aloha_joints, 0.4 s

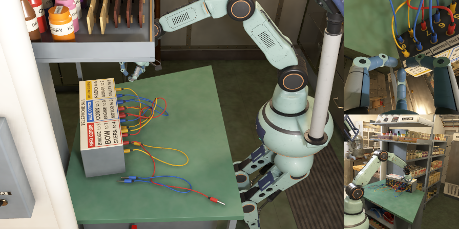R joints 11 27 84 20 35 -63, 648 -78 161, 47 9 -88, 67 61 42, 18, tips 0 -17 133, 15 9 133, -14 8 133. Torso joints 268. Base. Camera 521 1277 1112, -4 -76 -65, -100 3 2
[0.188, 0.469, 1.472, 0.353, 0.612, -1.104, 0.13, 0.000, -0.017, 0.133, 0.015, 0.009, 0.133, -0.014, 0.008, 0.133, 0.268, 0.000, 0.000, 0.000]

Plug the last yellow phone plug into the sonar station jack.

[0.181, 0.459, 1.475, 0.312, 0.622, -1.061, 0.14, 0.000, -0.020, 0.133, 0.017, 0.010, 0.133, -0.017, 0.009, 0.133, 0.268, 0.000, 0.000, 0.000]
